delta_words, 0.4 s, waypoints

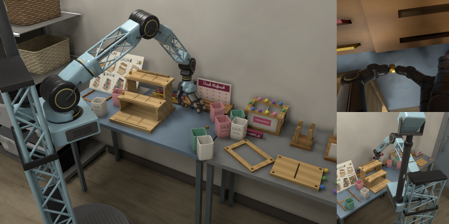R 79 986 1671, -3 99 -15, 76 -8 -65, 14, tips 0 -21 157, 30 118 163, 0 16 160, -30 117 164. Base. Camera 1020, -2 52 85, 100 3 0

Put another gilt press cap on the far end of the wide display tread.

R right 1 up 78 tipaway 0 close 14t500503499i500489507m500497498r500498502 B500500500
